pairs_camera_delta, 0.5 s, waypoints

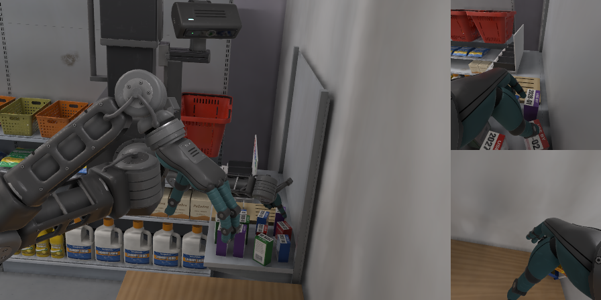R -40 112 741, -6 92 38, 89 22 -39, 96, tips 15 -12 123, 21 106 124, 4 106 125, -13 107 122. L 198 218 1653, 47 72 50, 33 38 -86, 39, tips 15 -9 125, 15 -83 125, 6 -44 75, -10 -40 66. Base. Camera 953, 7 -92 -38

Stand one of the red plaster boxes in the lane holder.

R: position x=+0 y=+0 z=+0 rotation rx=+0.1 ry=+0.0 rz=+0.0 | L: position x=+16 y=+24 z=-18 rotation rx=+0.4 ry=-0.3 rz=-1.5 grip=-1 thumb thumb_x=+0 thumb_y=+0 thumb_z=+0 index index_x=+0 index_y=+0 index_z=+0 middle middle_x=+0 middle_y=+0 middle_z=+0 ring ring_x=+0 ring_y=+0 ring_z=+0 | base forward=+0 left=+0 turn_left=+0.0
